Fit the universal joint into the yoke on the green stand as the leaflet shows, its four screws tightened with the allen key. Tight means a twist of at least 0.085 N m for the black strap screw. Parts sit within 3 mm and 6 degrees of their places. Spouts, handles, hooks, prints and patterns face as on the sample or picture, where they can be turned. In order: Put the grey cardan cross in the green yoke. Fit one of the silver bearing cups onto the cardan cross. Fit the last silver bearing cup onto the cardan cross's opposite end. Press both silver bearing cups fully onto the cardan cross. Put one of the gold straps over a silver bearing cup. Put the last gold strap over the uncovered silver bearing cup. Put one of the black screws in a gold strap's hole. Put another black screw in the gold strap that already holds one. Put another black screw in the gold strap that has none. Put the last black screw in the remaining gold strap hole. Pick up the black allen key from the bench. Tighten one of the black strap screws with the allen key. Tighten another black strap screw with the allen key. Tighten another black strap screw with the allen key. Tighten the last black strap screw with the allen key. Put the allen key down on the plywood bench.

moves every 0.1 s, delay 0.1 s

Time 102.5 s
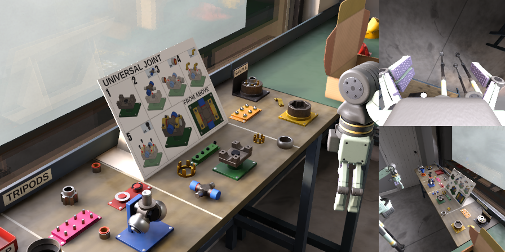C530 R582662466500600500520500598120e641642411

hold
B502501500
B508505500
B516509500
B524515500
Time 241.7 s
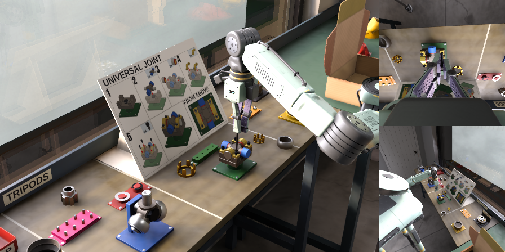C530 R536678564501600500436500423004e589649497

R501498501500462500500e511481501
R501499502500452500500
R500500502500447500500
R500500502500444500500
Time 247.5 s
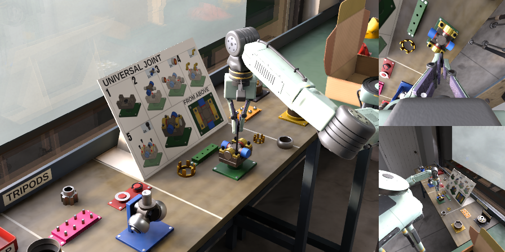C530 R536679565500600500599500484004e589645498

R501500499500556500500e503498499
R501500498500556500500e502500499
R501500498500556500500e503499499
R500500498500556500500e501501499
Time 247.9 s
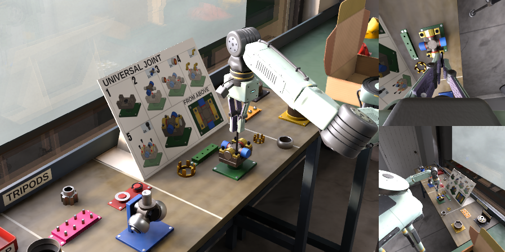C530 R537679565500600500558500418004e590645498

R500500498500556500500e502499499
R500500498500556500500e497507499
R500500498500555501500e499504499
R499500499500546500500e498503500
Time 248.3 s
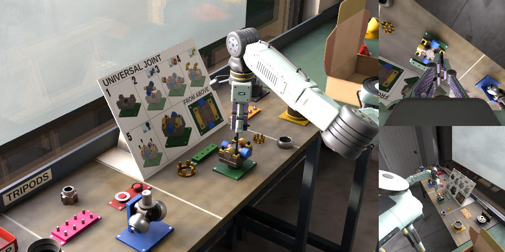C530 R537679564500600500482500402004e591646497

R499499499500535500500
R499497500500515500500
R500495500500496501500e502494501
R501495501500476501500e509484501
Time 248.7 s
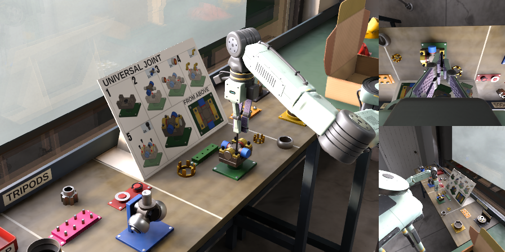C530 R536678564500600500438500421004e589648497

R501498501500463500500e511480502
R500500502500452500500
R500500502501447500500
R500500502501445500500
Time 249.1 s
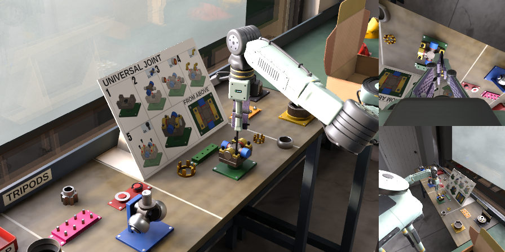C530 R537677564500600500481500402004e593641498

R500499501500445500500e504490503
R499500502500444500500e502493503
R499500502500444500500e499498502
R499500501500443500500e496503501
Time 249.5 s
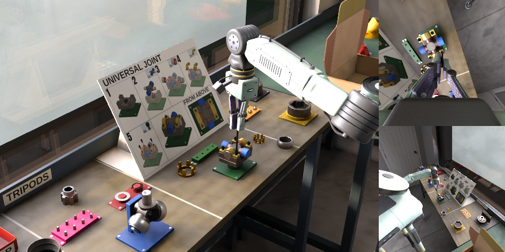C530 R536677565500600500555500417004e595636499

R498499501500443500500e497502501
R498500501500445500500e498500501
R498500500500444500500e499500501
R498500500500444500500e500498501
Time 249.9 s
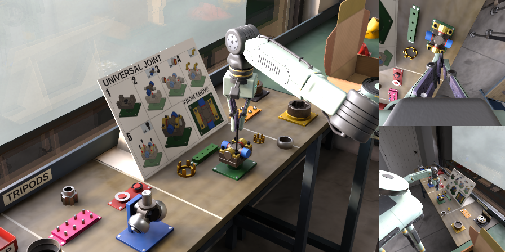C530 R536677565500600500598500482004e594636500

R498500499500443500500e499501500
R498500499500443500500e501498500
R499500499500444500500e500500500
R499500498500443500500e500500500
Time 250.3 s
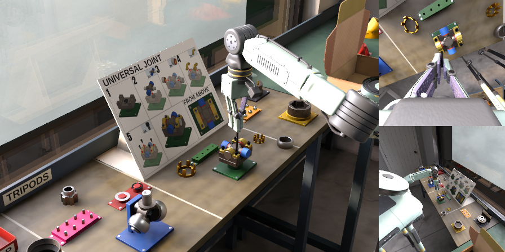C530 R535677565500600500583500556004e594636500

R499500499500444500500e502499499
R499500498500444500500e501501499
R500500498500444500500e502500499
R500500498500443500500e501501498
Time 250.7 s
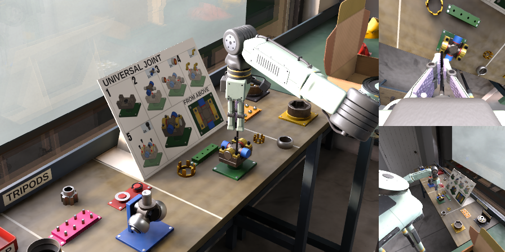C530 R535677564500600500518500598004e595636500

R500500498500445500500e499504498
R501500498500444500500e501503498
R501500499500443500500e502502498
R502499499500443500500e504497499
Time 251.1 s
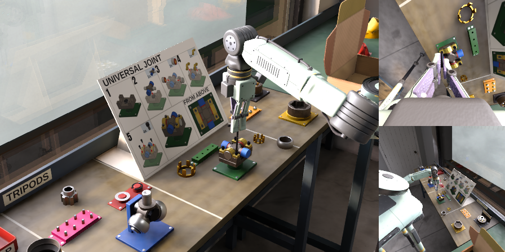C530 R535677564500600500443500582004e595637499

R502500499500445500500e502499499
R501500499500457500500e500503498
R501501500500470500500
R500503500500484500500
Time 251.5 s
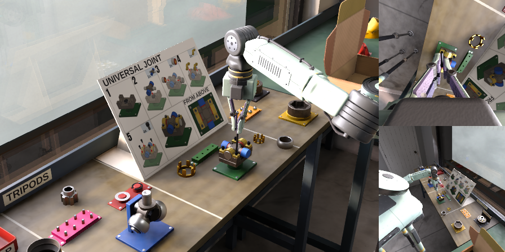C530 R535677563500600500403500522004e595637499

R500505500
R500504500
hold
hold
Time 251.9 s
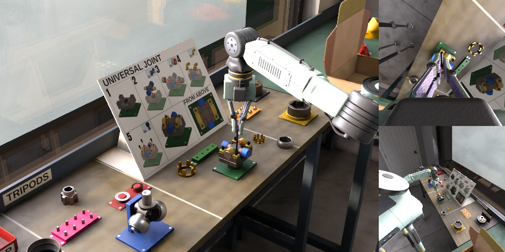C530 R536679563500600500400500508004e596636499

hold
R500500500500518501500
R499500500500536501500
R498500501500548500500e486522497
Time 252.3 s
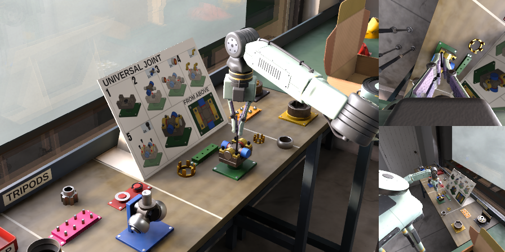C530 R536679563499600500403499525004e595638498

R498500501500553499500
R498500502500556500500e493510500
R499501502500556500500e497503501
R499500502500557500500e501497501
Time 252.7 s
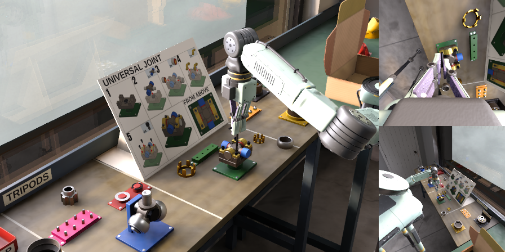C530 R535679564500600500446500584004e590646498

R499500502500557500500e498503500
R500500502500555500500e499501500
R500500502500556500500e501498500
R501500502500557500500e500500500
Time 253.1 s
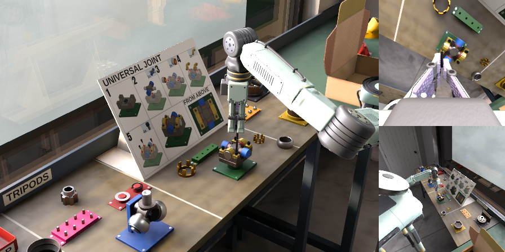C530 R535679565500600500522500598004e589646498

R501500502500556500500e500500500
R501500501500557500500e499503499
R502500501500557500500e502498499
R502500501500557500500e501500499
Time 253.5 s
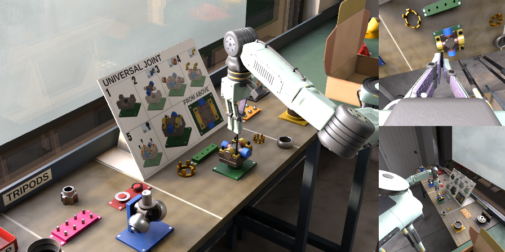C530 R535679565500600500585500553004e589645498

R502500501500556500500e502498500
R502500500500556500500e500503499
R502500499500556500500e501501499
R502500499500557500500e502499499
